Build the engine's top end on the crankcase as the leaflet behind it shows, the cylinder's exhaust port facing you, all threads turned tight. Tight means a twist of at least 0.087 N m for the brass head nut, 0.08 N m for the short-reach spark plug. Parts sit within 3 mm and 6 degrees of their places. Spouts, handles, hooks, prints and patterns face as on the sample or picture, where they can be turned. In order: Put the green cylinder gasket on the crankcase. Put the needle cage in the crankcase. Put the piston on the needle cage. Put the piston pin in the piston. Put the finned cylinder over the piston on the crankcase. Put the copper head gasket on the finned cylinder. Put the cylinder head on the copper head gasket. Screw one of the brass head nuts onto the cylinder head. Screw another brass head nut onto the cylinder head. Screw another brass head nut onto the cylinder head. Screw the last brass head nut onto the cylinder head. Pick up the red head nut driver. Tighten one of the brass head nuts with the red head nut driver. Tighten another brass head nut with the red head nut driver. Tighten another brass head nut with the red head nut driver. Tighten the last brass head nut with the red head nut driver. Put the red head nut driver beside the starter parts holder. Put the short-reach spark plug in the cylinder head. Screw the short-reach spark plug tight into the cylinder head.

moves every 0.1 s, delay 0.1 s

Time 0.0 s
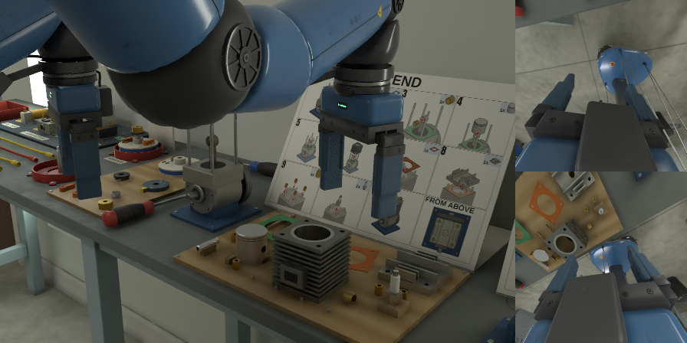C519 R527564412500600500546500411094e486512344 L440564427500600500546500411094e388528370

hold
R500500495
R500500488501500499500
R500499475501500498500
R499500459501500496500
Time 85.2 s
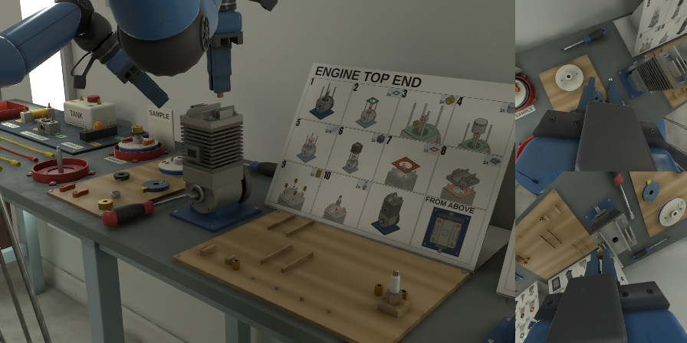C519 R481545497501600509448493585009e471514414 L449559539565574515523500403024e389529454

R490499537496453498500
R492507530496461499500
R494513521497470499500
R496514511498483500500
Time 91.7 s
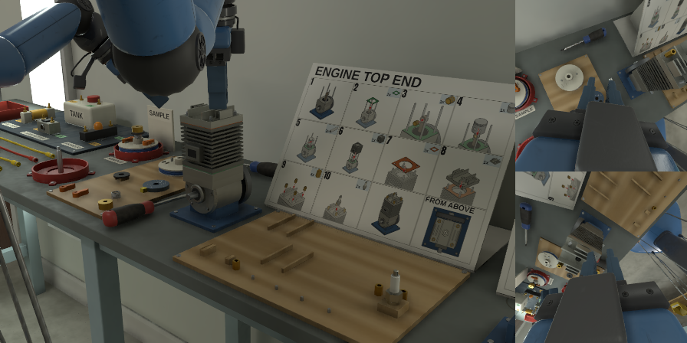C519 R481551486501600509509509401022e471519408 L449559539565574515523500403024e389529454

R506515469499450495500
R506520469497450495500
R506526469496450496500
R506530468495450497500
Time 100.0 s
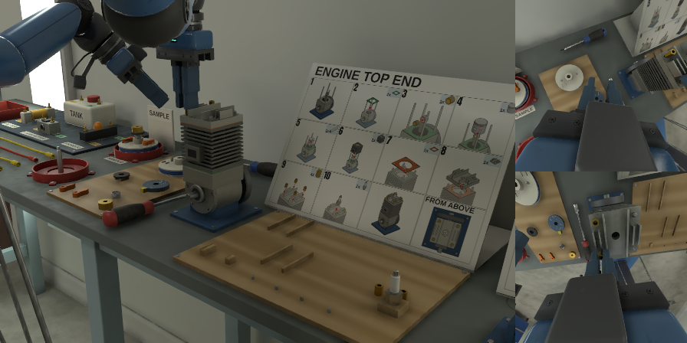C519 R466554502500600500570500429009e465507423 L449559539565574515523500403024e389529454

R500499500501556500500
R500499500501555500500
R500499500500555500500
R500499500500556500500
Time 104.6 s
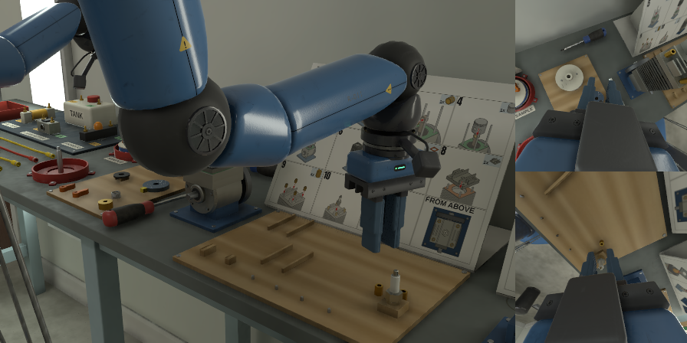C519 R539586427499600500588501548022e479530374 L449559539565574515523500403024e389529454

hold
R499505499
R499512499500501500500
R500519499
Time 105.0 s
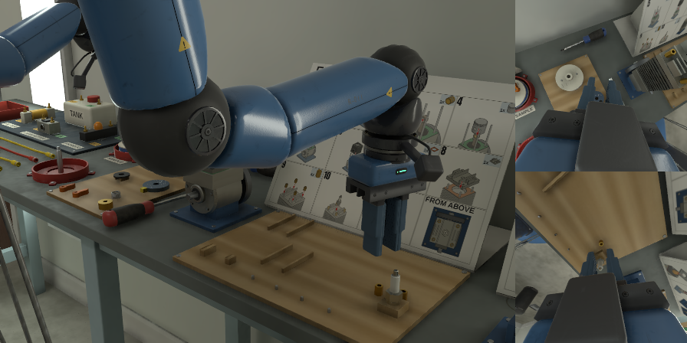C519 R539588426500600500587500549022e479530374 L449559539565574515523500403024e389529454

R500524500500501499500
R500524500
R500520500500501500500
R500514500
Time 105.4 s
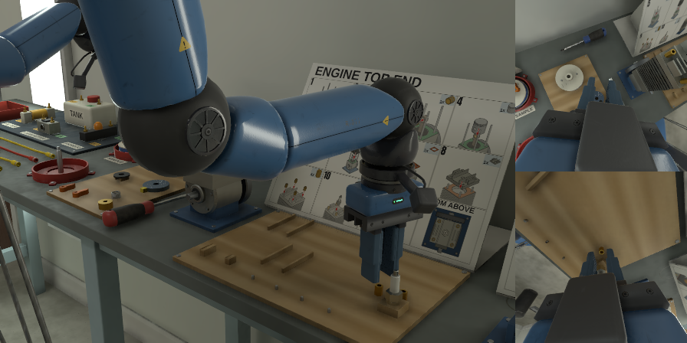C519 R539598426500600500588500548022e479530374 L449559539565574515523500403024e389529454

R500509500
R500504500
hold
hold
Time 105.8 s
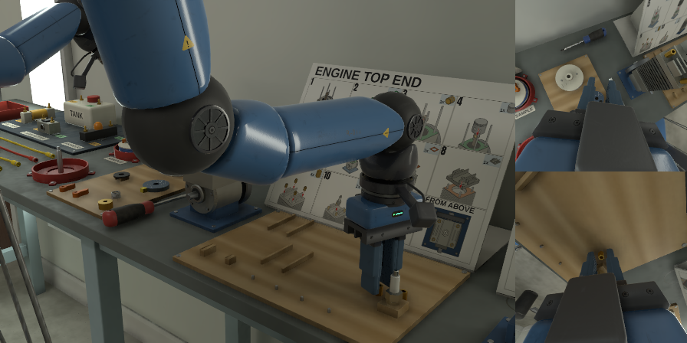C519 R539602427500600500588500547022e480530374 L449559539565574515523500403024e389529454

R499500499500500500478
hold
hold
hold
hold
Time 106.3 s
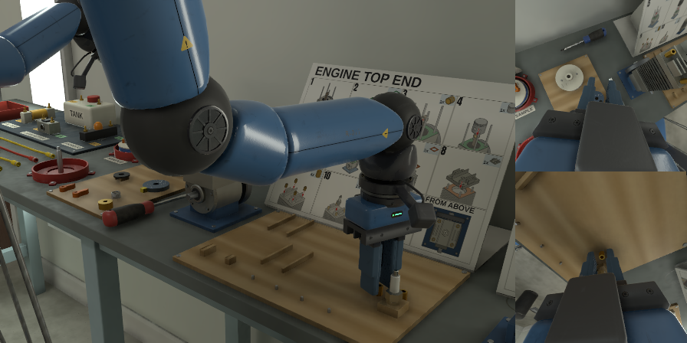C519 R539602426500600500588500547022e480530374 L449559539565574515523500403024e389529454

hold
hold
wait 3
R500492501500499500500
R498484504500497500500
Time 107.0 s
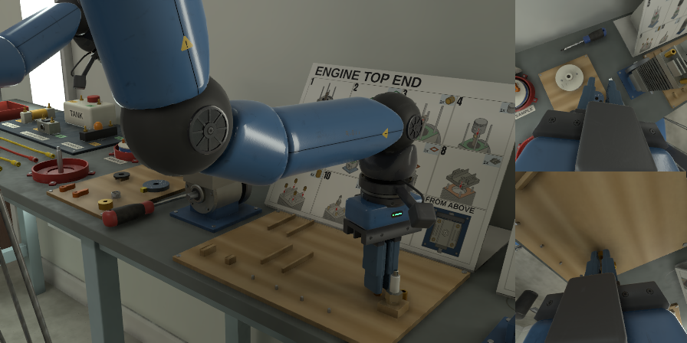C519 R539602426500600500588500547009e480530374 L449559539565574515523500403024e389529454

R492479512500490500500
R485476521500482500500
R478473532500473500500
R473471540500466500500
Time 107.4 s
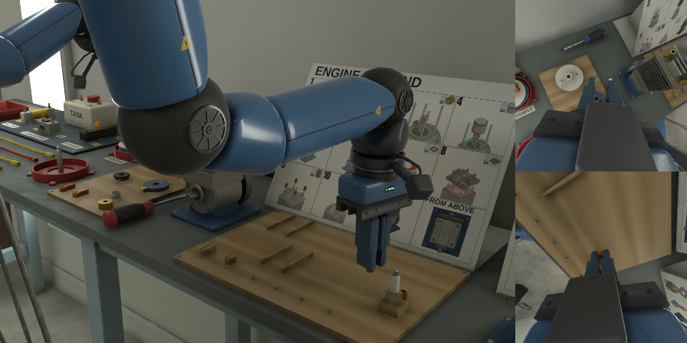C519 R536593432500600500580500560009e479530375 L449559539565574515523500403024e389529454

R471471543500463500500
R471471544500463500500
R471470544500463501500
R471470544500462501500
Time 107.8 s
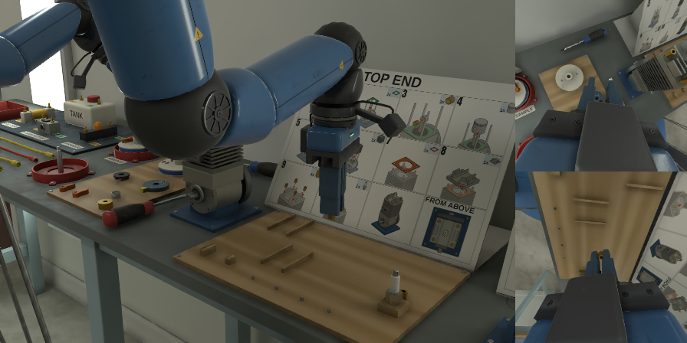C519 R523580450501600500537500593009e479528383 L449559539565574515523500403024e389529454

R470471543500462500500
R470471543500463500500
R470470544500463501500
R471470544500463501500
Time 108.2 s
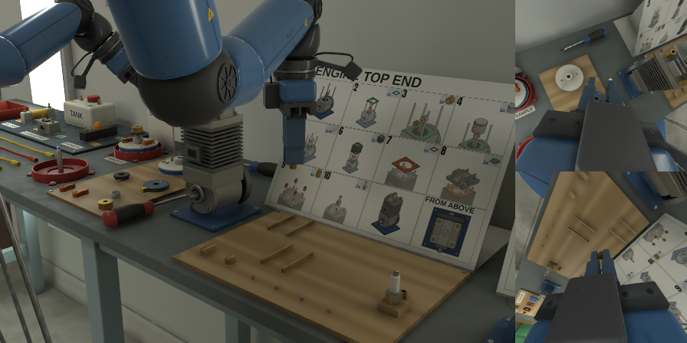C519 R510567469501600500480500598009e480523397 L449559539565574515523500403024e389529454

R471470543501463500500
R471470543501463500500
R472472540500465500500
R475476537500468501500
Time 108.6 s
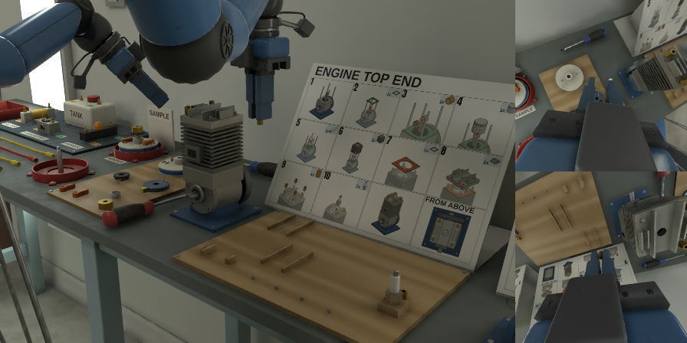C519 R497554489501600500430500571009e478514413 L449559539565574515523500403024e389529454

R480486529500474501500
R486496521501482500500
R492505512501490500500
R498510504
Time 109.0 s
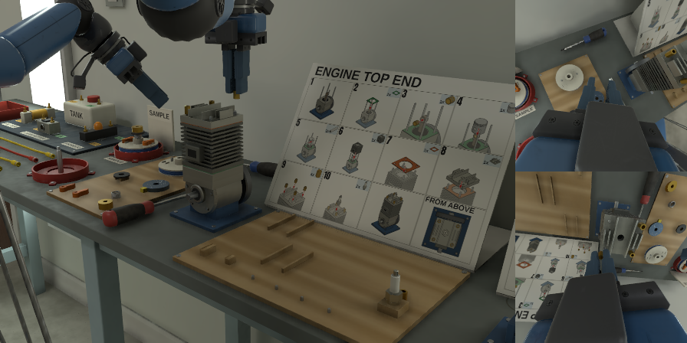C519 R487547502500600500408500538009e475505425 L449559539565574515523500403024e389529454

R500507500
R500502499500500500500
R500500499
hold
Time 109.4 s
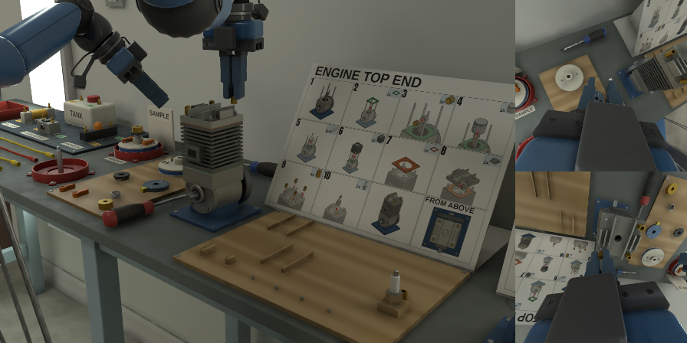C519 R487550503500600500406500535009e475505425 L449559539565574515523500403024e389529454

R500501500
R501504500
R501508500
R501508500
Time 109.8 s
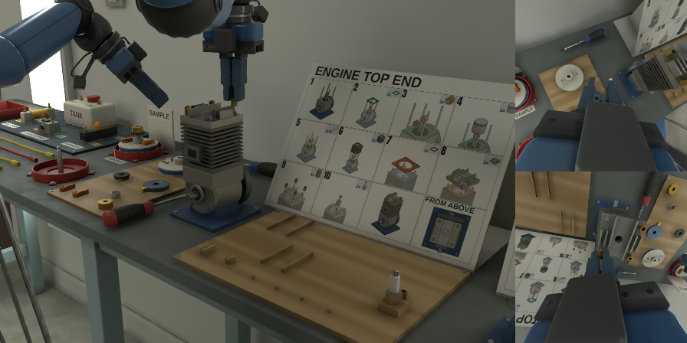C519 R487551503500600500406500535009e475505425 L449559539565574515523500403024e389529454

R500506500500503500500
R500503500500523500500
R500501499500544500500
R499499499500553500500
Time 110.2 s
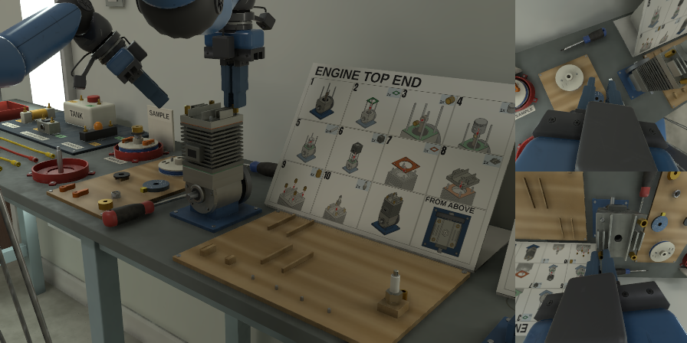C519 R487554504500600500418500557009e475505425 L449559539565574515523500403024e389529454

R499499499500555500500
R499499499500555500500
R499499499500555500500
R499499499500555500500
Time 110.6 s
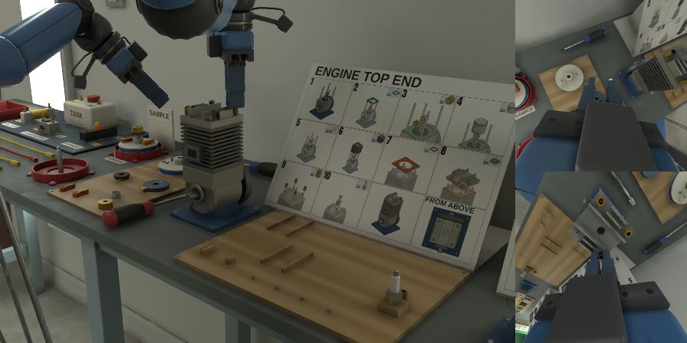C519 R487554504500600500487500599009e475505425 L450559539565574515523500403024e389529454

R499499499500555500500
R499499499500555500500
R499499499500556500500
R499499499500555500500
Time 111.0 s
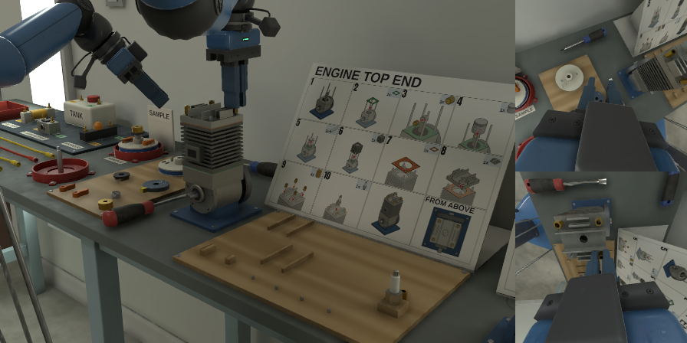C519 R487554503501600500565499576009e475505425 L450559539565574515523500403024e389529454

R499499499500555500500
R499499499500555501500
R499499499500555501500
R500499499500555500500
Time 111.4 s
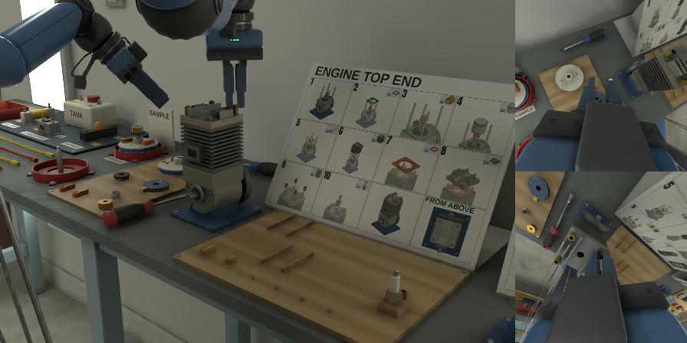C519 R487554503500600500600500501009e475505425 L450559539565574515523500403024e389529454

R500499499500555500500
R500499500500556500500
R499499500500556500500
R500499499500555500500
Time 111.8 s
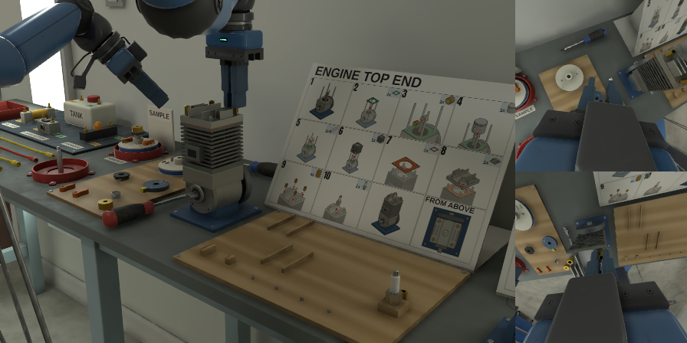C519 R487554503500600500567500426009e475505425 L449559539565574515523500403024e389529454

R500499499500555500500
R500499499500555500500
R500499499500556500500
R500499499500556500500
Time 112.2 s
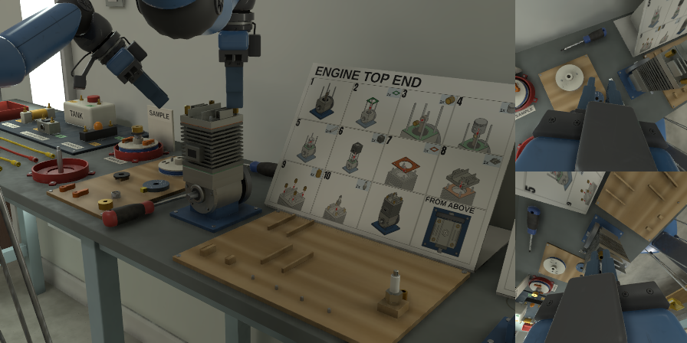C519 R487554504500600500490500400009e475505425 L449559539565574515523500403024e389529454

R500499499500556500500
R500499499500555500500
R500499499500555500500
R500499499499556499500
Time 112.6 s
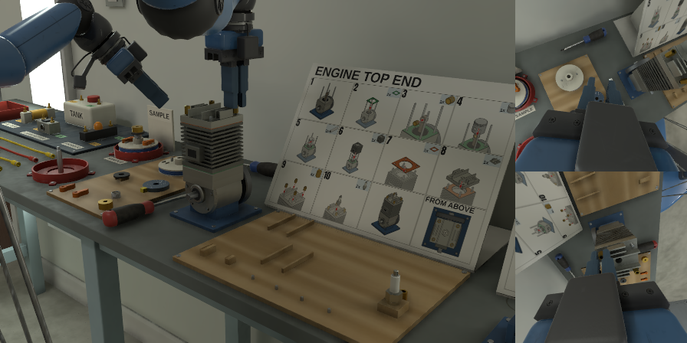C519 R487554504499600500426500433009e475505425 L449559539565574515523500403024e389529454

R500499499499552499500
R500499499500532500500
R500499499500511500500
hold
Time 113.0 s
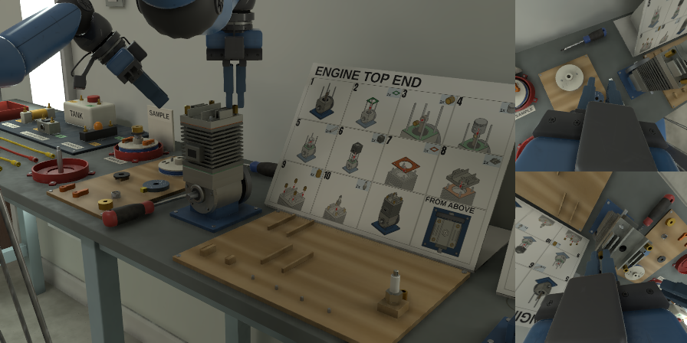C519 R487554504500600500400500498009e475505425 L449559539565574515523500403024e389529454

hold
R499499499500500500510
hold
hold
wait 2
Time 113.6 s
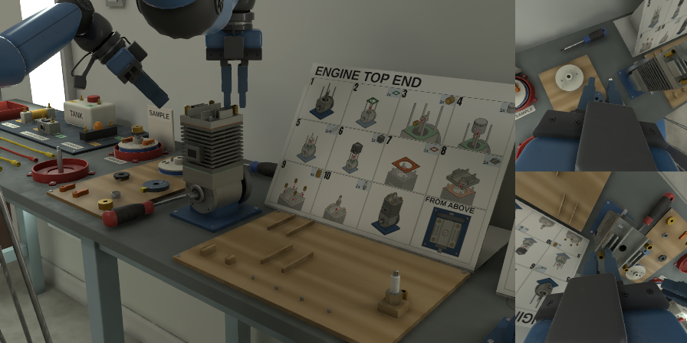C519 R487554504500600500400500498016e475505425 L450559539565574515523500403024e389529454

hold
R501496500501499500500
R502490498501498500500
R507489491501492499503
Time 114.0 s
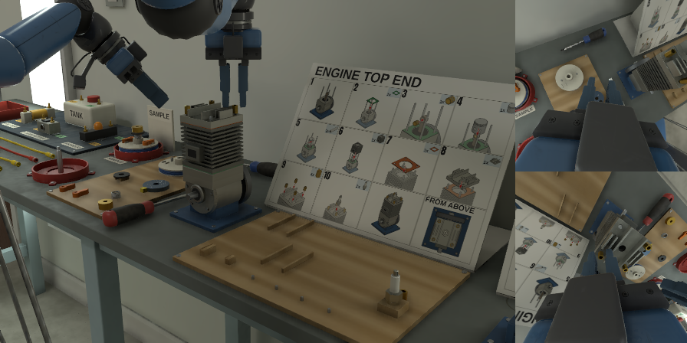C519 R487553503500600501400500498019e475505425 L449559539565574515523500403024e389529454

R515492480502482499500
R523497469502472499500
R530501460501464499500
R534506455500459498500
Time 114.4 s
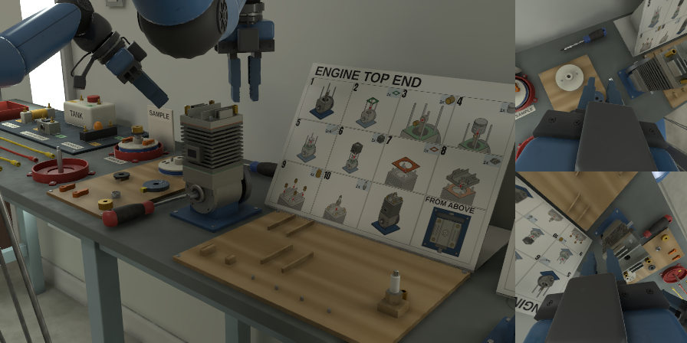C519 R493550495501600503404502472022e477511417 L449559539565574515523500403024e389529454

R534512455499458498500
R532518456498460498500
R531522457498461499500
R531524458498461499500
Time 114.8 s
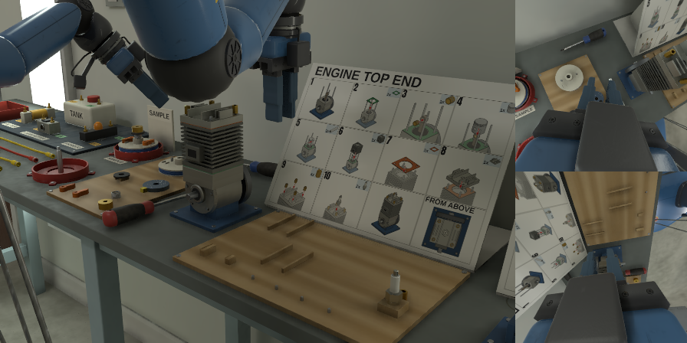C519 R506554478501600504433503426022e481520402 L450559539565574515523500403024e389529454

R531525459498461499500
R531525458498462500500
R531525458498462500500
R531525458499461500500
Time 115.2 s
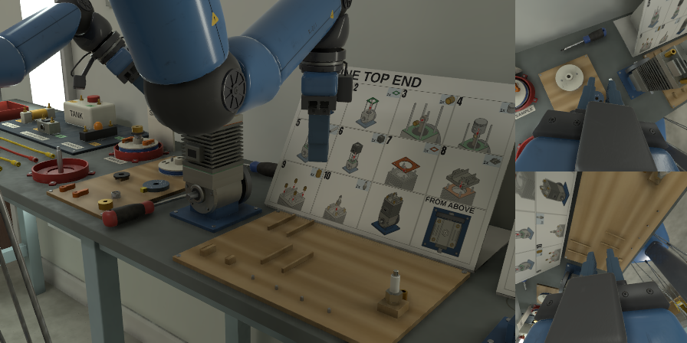C519 R522566457500600501492501400022e482526389 L449559539565574515523500403024e389529454

R531525458499461500500
R530524459499462499500
R529524460500463499500
R526521464500466500500
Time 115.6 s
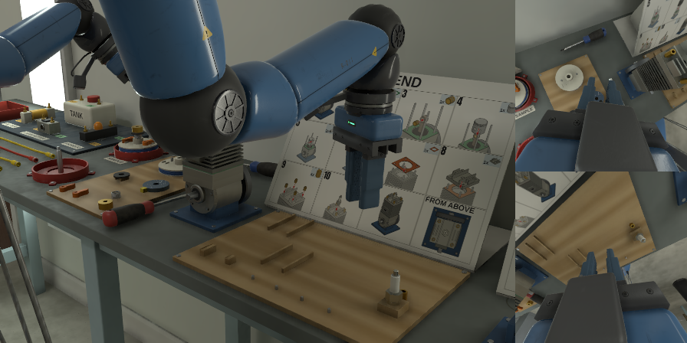C519 R536577439500600500549500413022e483528380 L449559539565574515523500403024e389529454

R522517470500472500500
R517513478500479499500
R510508487499487499500
R505504493499493499500
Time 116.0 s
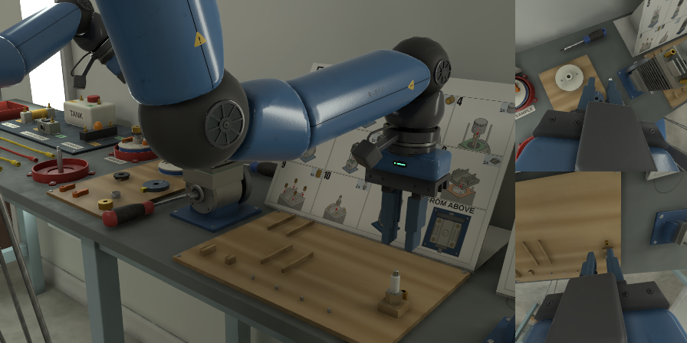C519 R546585425499600501581501441022e483529375 L449559539565574515523500403024e389529454

hold
hold
hold
hold
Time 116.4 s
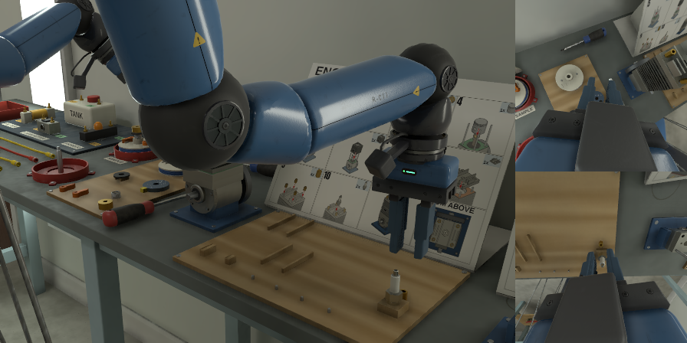C519 R547586423500600500584500446022e484529375 L449559539565574515523500403024e389529454

R500505500
R500511500
R499519500
R499524500
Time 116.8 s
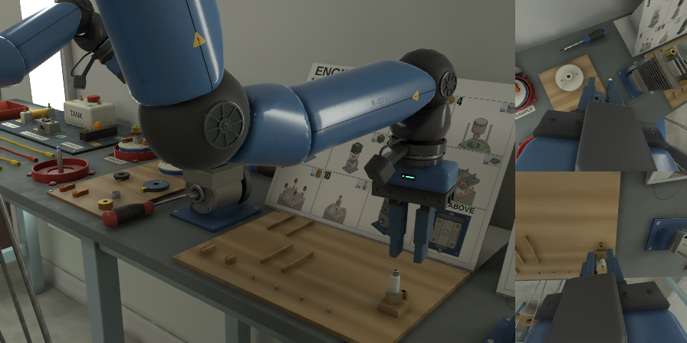C519 R547589423500600500584500446022e484529375 L449559539565574515523500403024e389529454

R499523500
R500519500
R500514500
R500509500
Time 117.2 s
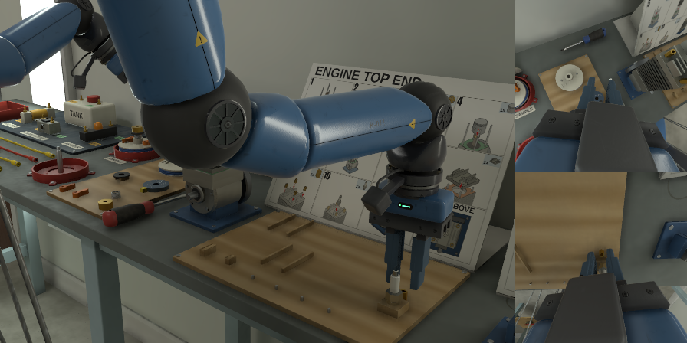C519 R547599423500600500584500446022e484529375 L449559539565574515523500403024e389529454

R500504500
R500501500
hold
R500500500500500500478
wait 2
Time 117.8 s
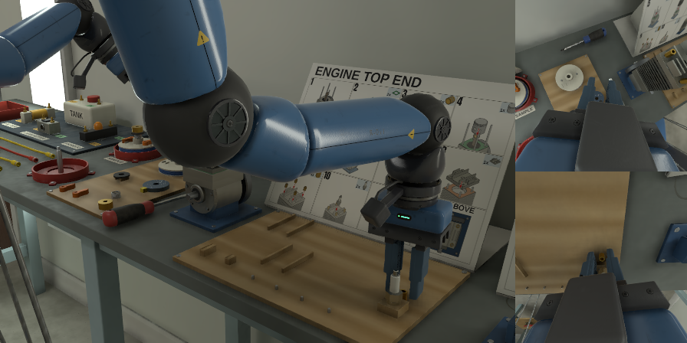C519 R547602423500600500584500446022e484529376 L449559539565574515523500403024e389529454

hold
hold
hold
hold
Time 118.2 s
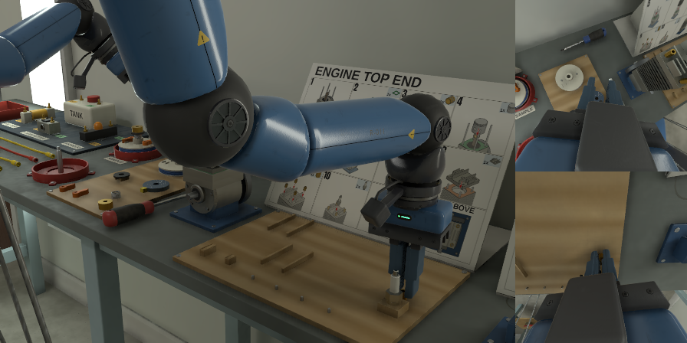C519 R547602423500600500584500446009e484529376 L449559539565574515523500403024e389529454

hold
R499492501500499500500
R497484503500496500500
R491480508500488500500
R483478515500477500500
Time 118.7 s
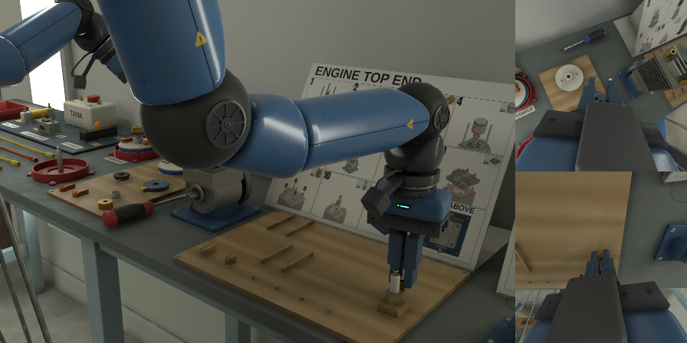C519 R546597425500600500587500450009e484529375 L449559539565574515523500403024e389529454

R474476525500464501500
R468475531500455501500
R465474534500451500500
R464473535500450500500
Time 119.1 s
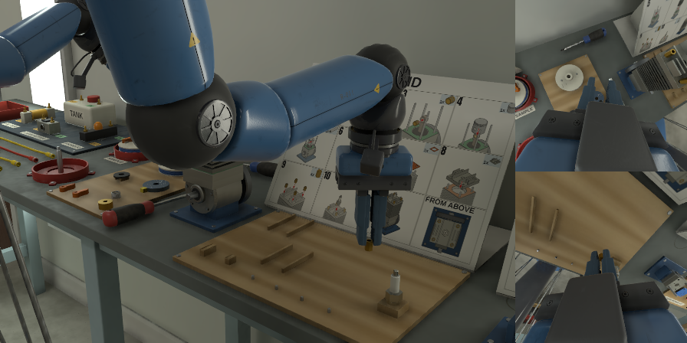C519 R534586436500600500600500506009e480529377 L449559539565574515523500403024e389529454

R464473535500450501500
R464473535501450501500
R464474535501449500500
R465473535501449499500
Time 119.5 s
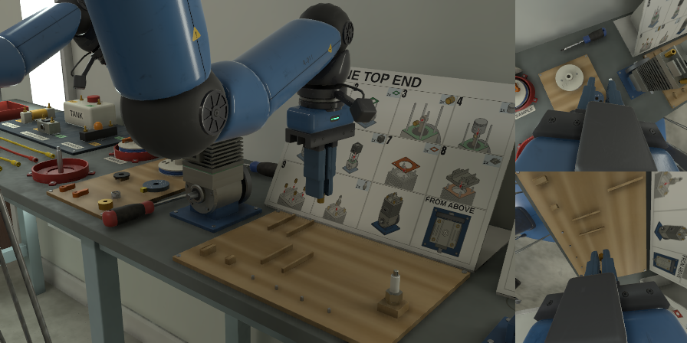C519 R518574452501600500567499574009e478529382 L449559539565574515523500403024e389529454

R465473535502450499500
R465473536503450498500
R464474536503450497500
R464474535504450497500
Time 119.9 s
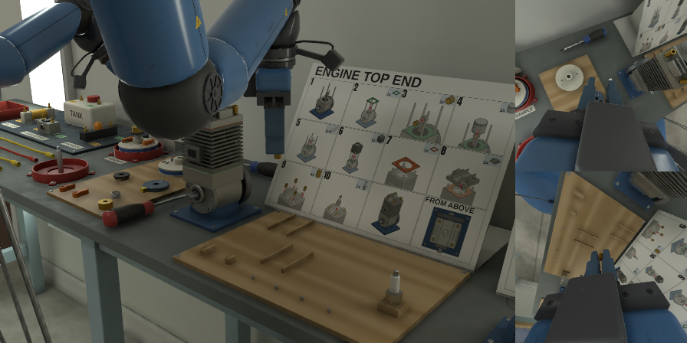C519 R504564465502600504505496600009e476526391 L449559539565574515523500403024e389529454

R465473535504450497500
R465473535503450496500
R467475533503453495500
R471479529503459496500
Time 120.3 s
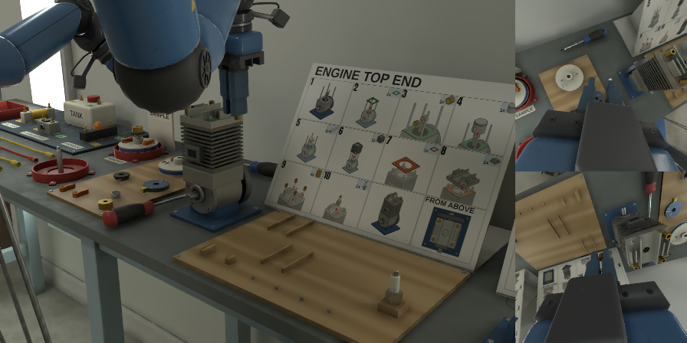C519 R486551483502599511427494569009e473522402 L449559539565574515523500403024e389529454

R477489522500468498500
R483500515496476499500
R491507506492487500500
R497510500490496501500
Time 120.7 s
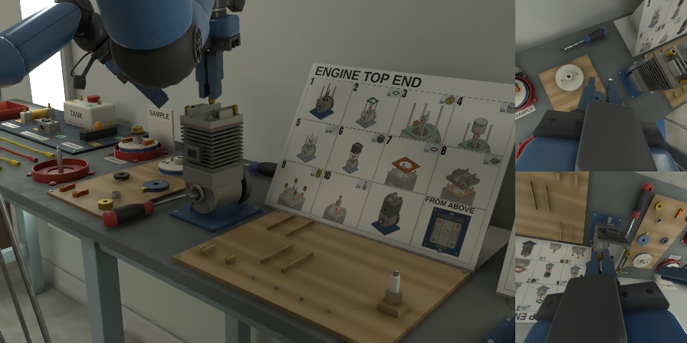C519 R477548491501600509405498530009e470517411 L449559539565574515523500403024e389529454

R500507498493499501500
hold
R500499499
hold
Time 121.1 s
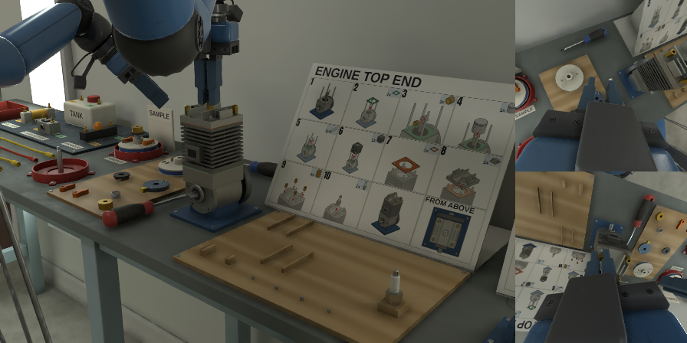C519 R477550491500600500404500529009e470514415 L449559539565574515523500403024e389529454

R500500500
R500503500500502500500
R500506500499504500500
R500507499499504499500
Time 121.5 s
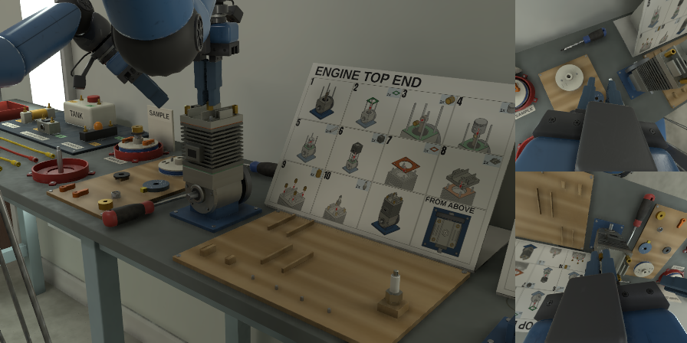C519 R477550491500600500405500530009e470514415 L449559539565574515523500403024e389529454

R500506500500503499500
R500505500
R500504499500504500500
R499502500500523500500
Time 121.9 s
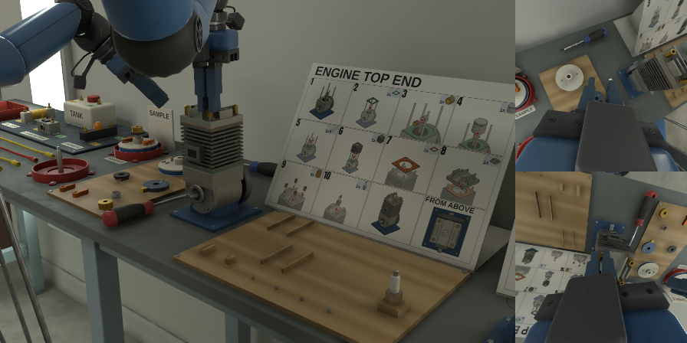C519 R477553491501600500406501535009e470515414 L449559539565574515523500403024e389529454

R498501500500543500500
R498500500500552500500
R498499501500554500500
R498499501500554500500
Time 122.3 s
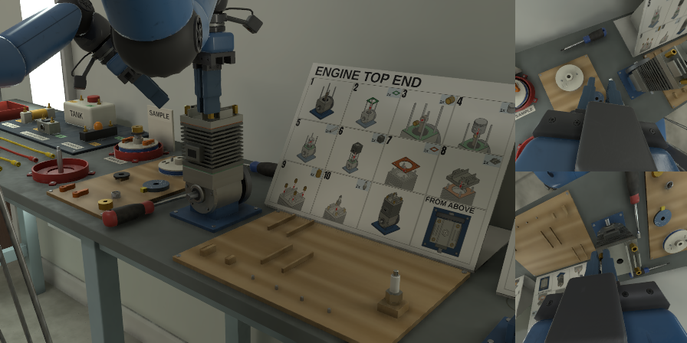C519 R476554492500600500446501584009e469515414 L449559539565574515523500403024e389529454

R499499501500554500500
R499499501500554500500
R499499501500555500500
R500499501500555500500
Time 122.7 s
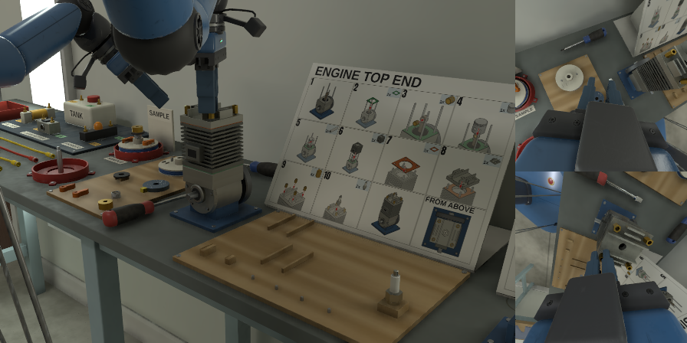C519 R476554493500600500525500597009e469514415 L449559539565574515523500403024e389529454

R500499501500554500500
R501499501500554500500
R501499500500554500500
R501499500500554500500
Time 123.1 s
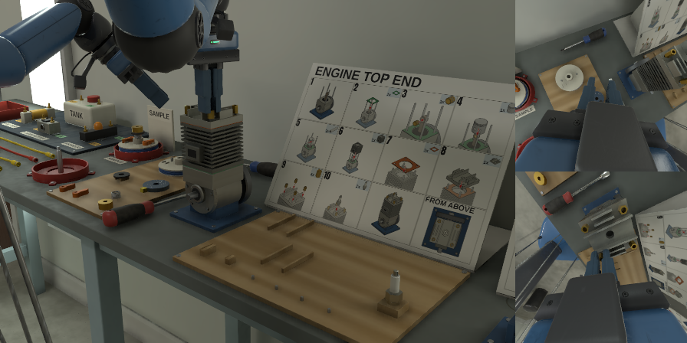C519 R477554493500600500589500547009e470513416 L449559539565574515523500403024e389529454

R501499500500555500500
R501499499501555500500
R501499499501554500500
R501499498500554500500
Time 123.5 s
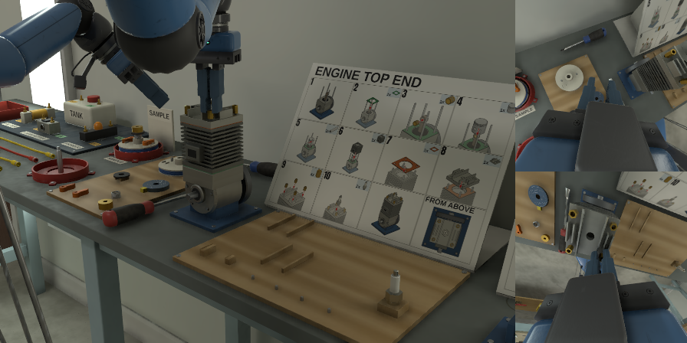C519 R478554493500600501594500466009e470514416 L450559539565574515523500403024e389529454

R501499498500554500500
R500499498500554501500
R500499497500554501500
R500499497500554500500
